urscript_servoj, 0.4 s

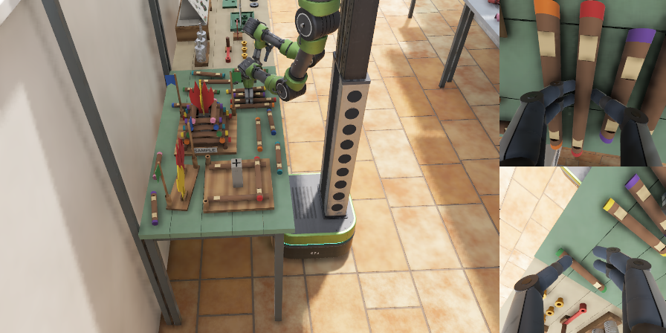R joints 36 -16 120 -42 -107 -92, 253 -435 942, 0 0 -100, 72 70 0, 30, tips 0 -24 145, 12 23 146, -12 23 146. L joints -58 15 69 22 -56 140, 333 -228 838, 0 10 -100, -1 -100 -10, 18, tips 0 18 144, 12 -17 146, -12 -17 146. Torso joints 748. Base. Camera 325 1640 2203, 1 -71 -71, -100 3 -4
servoj([0.6324, -0.2740, 2.0934, -0.7281, -1.8656, -1.6091]) # right
rq_move(194) # right
set_thumb([0.000, -0.024, 0.145]) # right
set_index([0.012, 0.023, 0.146]) # right
set_middle([-0.012, 0.023, 0.146]) # right
servoj([-1.0069, 0.2655, 1.2108, 0.3754, -0.9846, 2.4374]) # left
rq_move(218) # left
set_thumb([0.000, 0.018, 0.144]) # left
set_index([0.012, -0.017, 0.146]) # left
set_middle([-0.012, -0.017, 0.146]) # left
set_torso([0.748])
set_base([0.000, 0.000, 0.0000])

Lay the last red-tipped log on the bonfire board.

servoj([-1.0062, 0.2427, 1.4301, 0.3374, -1.1702, 2.5149]) # left
rq_move(248) # left
set_thumb([0.000, -0.002, 0.135]) # left
set_index([0.012, 0.000, 0.140]) # left
set_middle([-0.012, 0.000, 0.140]) # left
set_base([0.000, 0.000, -0.0001])
